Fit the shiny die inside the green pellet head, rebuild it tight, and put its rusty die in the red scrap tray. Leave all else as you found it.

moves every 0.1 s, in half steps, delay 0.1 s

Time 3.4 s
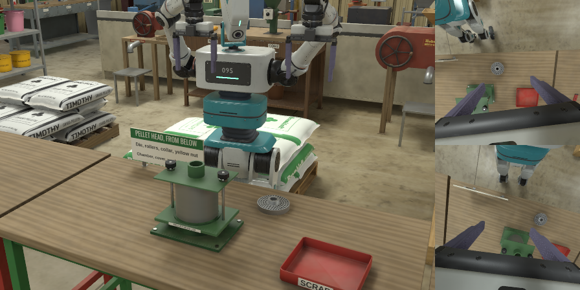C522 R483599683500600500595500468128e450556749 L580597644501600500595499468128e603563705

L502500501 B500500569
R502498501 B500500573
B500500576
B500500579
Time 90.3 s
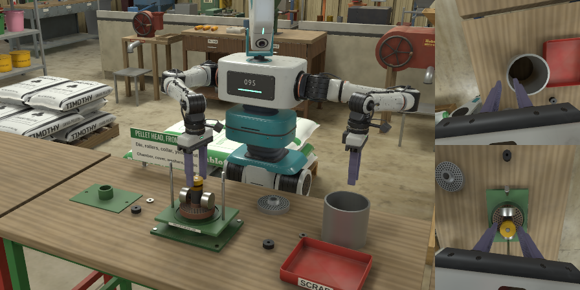C522 R482675608500600500441500419046e459609679 L611675607500600500455500411034e666620657

R502500501500500500460
hold
hold
R502500501500474500500
R502500501500430500500
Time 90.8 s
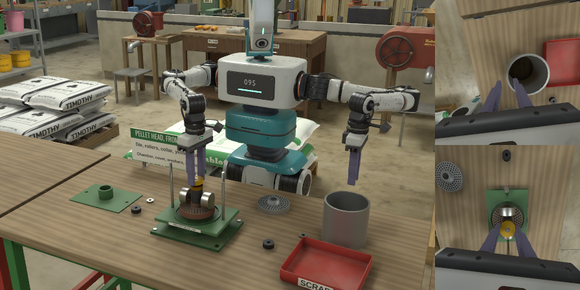C522 R482675608500600500441500419040e459609679 L611675607500600500455500411034e666620657

R502500501500400500500
R502498501500390500500e497500503
R502498501500388500500
R502498501500386500500
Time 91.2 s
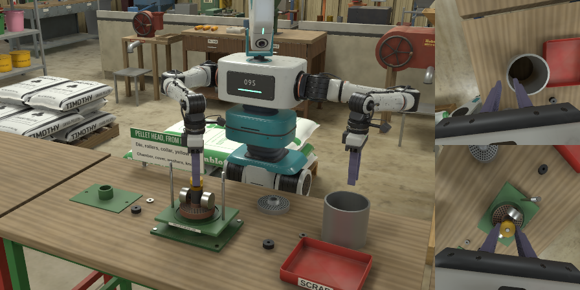C522 R482675608500600500513500401040e459609679 L611675607500600500455500411034e666620657

R501498502500388500500e498502499
R501498502500388500500
R501498502500388500500
R501498502500388500500e501498498
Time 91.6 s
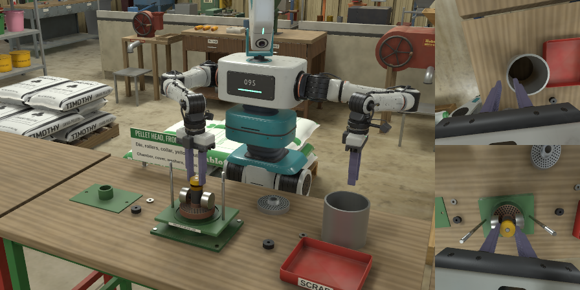C522 R482675607500600500583500445040e459610679 L611675607500600500455500411034e666620657

R501498502500388500500
R501498502500388500500
R501498502500388500500
R501498502499388502500e500494500
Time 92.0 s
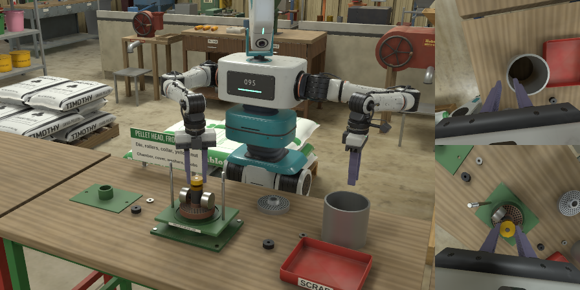C522 R482674607500600500599500515040e459611679 L611675607500600500455500411034e666620657

R499498502499388502500
R499496502499388502500
R499496502499388502500
R499496502499388502500e501498498
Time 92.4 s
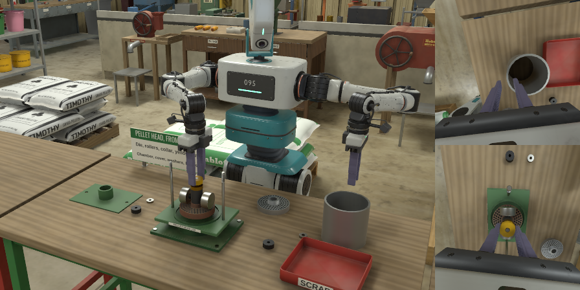C522 R483674607500600500545500589040e459611679 L611675607500600500455500411034e666620657

R499496502499388502500
R499496502499388502500
R499496502499388502500e501498498
R499496502499388502500
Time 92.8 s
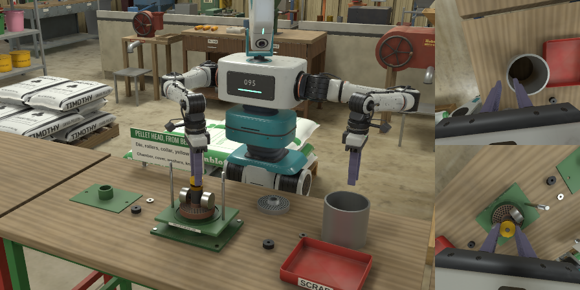C522 R483674608500600500463500593040e459612679 L611675607500600500455500411034e666620657

R500496500500388500500
R500496500500388500500e499496504
R500496500500388500500
R500496500500388500500
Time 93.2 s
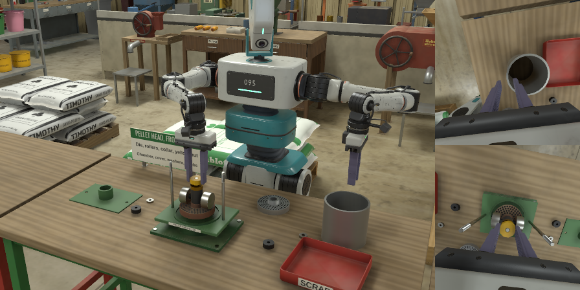C522 R483674608500600500406500533040e459611679 L611675607500600500455500411034e666620657

R500496500500414500500
R500496500500460500500
hold
hold
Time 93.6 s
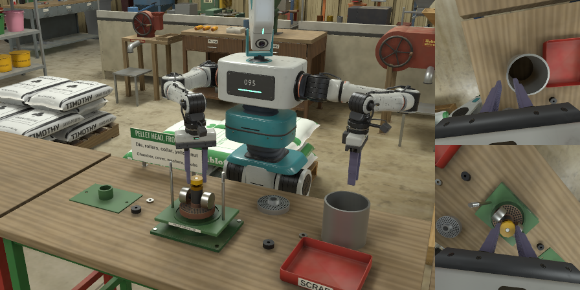C522 R482674608500600500401500484040e459612679 L611675607500600500455500411034e666620657

R500496500500500500518
hold
hold
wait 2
R502502501500500500500
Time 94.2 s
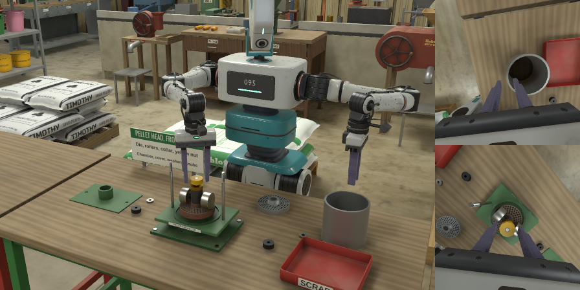C522 R482674608500600500401500484058e459612679 L611675607500600500455500411034e666620657

R500502500500508500500
R499500502500548500500e498496501
R499500502500588500500
R500500500500606500500
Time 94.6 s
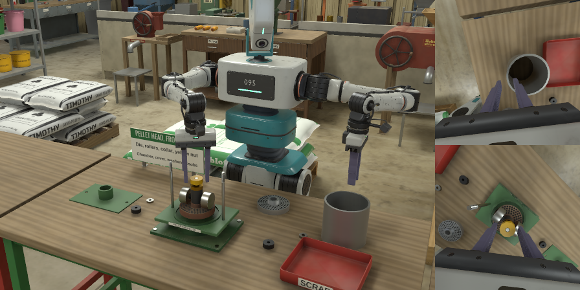C522 R483674608500600500400500500058e459611679 L611675607500600500455500411034e666620657

R500502500500610500500e499496502
R500502500500612500500
R500500500500612500500
R500500500500610500500e499496502
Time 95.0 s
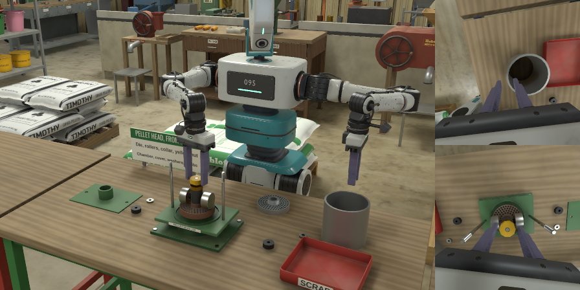C522 R483674608500600500425500566058e459611679 L611675607500600500455500411034e666620657

R500500500500610500500
R500498500500610500500
R500500500500610500500
R500500500500610500500e499494502
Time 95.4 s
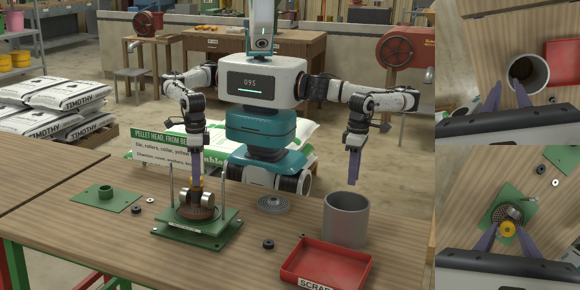C522 R483674608500600500510500600058e459611679 L611675607500600500455500411034e666620657

R500500500500610500500
R500500500500612500500
R500502500500612500500
R500502500500610500500e502494499
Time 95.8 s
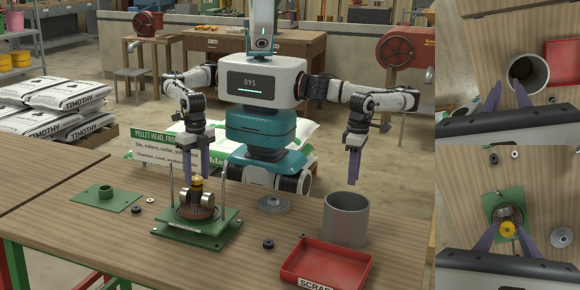C522 R483674608500600500581500558058e459610679 L611675607500600500455500411034e666620657

R500500500500610500500
R500498500500610500500
R500500500501610498500
R500502500500612500500e499496504
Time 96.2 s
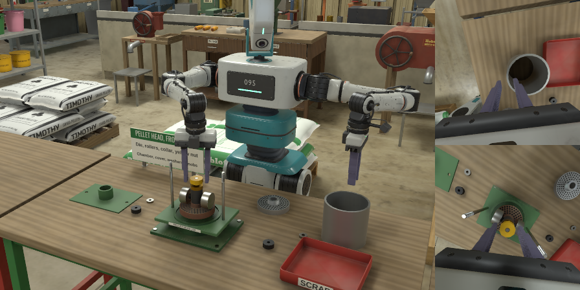C522 R483674608499600500598500478058e459610679 L611675607500600500455500411034e666620657

R500502500500612500500
R502500501498610499500
R500500500498610499500e498494499
R500500500500610500500
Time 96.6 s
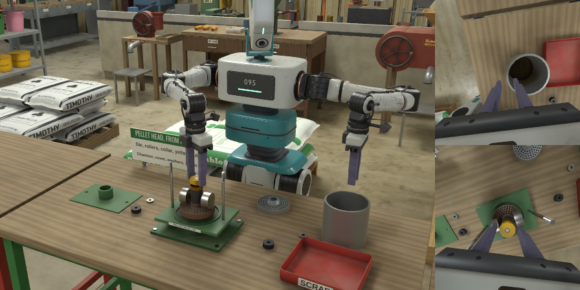C522 R483674608500600500548500412058e459610679 L611675607500600500455500411034e666620657

R500500500500610500500
R500500500500610500500
R498500499500604500500e499494504
R500500500498564499500
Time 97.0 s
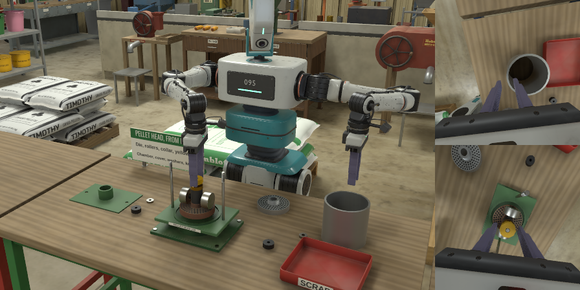C522 R483674608500600500467500406058e460609679 L611675607500600500455500411034e666620657

R500500500498522499500
hold
R500500500
R500500500500498500460
R500500500500498500460
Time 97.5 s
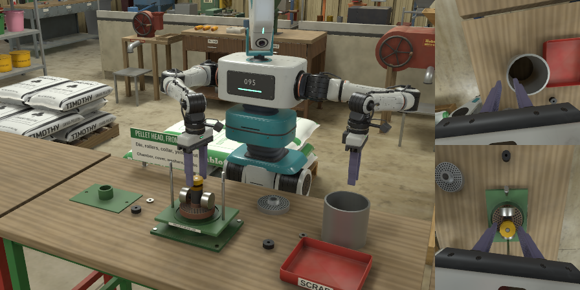C522 R482674608500600500441499419058e459608679 L611675607500600500455500411034e666620657

R500500500500500500460
hold
R500500500500500500460
R502500501500500500490
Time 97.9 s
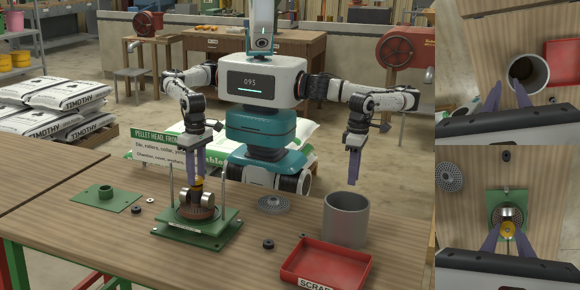C522 R482674608500600499441499419040e459608679 L611675607500600500455500411034e666620657

R502500501500492500490
R502500501502452501490
R502498501502410501500
R502498501502394501500
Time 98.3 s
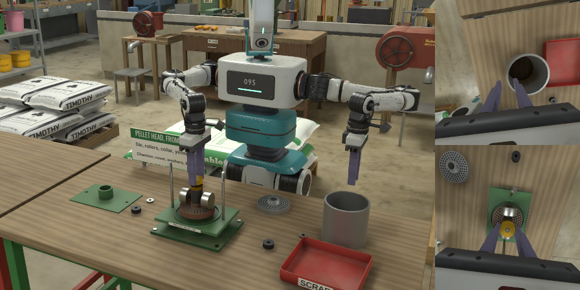C522 R482674608500600500463499407040e459609679 L611675607500600500455500411034e666620657

R501498502502390501500e502498501
R501498502502388501500
R501498502502388501500
R501498502502390501500
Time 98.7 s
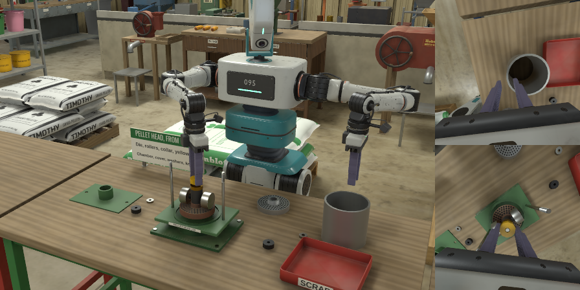C522 R482674607500600499545499411040e459609679 L611675607500600500455500411034e666620657

R501498502502390501500e504496499
R501498502502388501500
R501498502501388502500
R501498502499390502500
